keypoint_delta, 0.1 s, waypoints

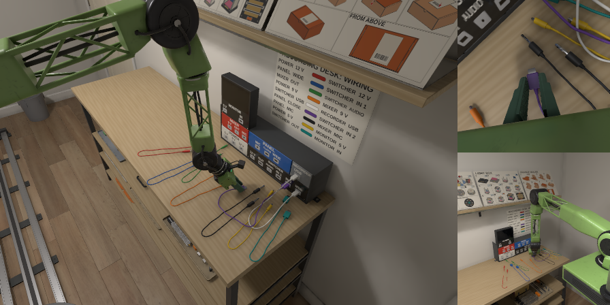R 58 841 776, 57 82 9, 16 0 -99, 20. Base. Camera 1676, 1 65 76, 100 -1 0

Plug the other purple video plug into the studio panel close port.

R506483507503500478496500517 B500500500
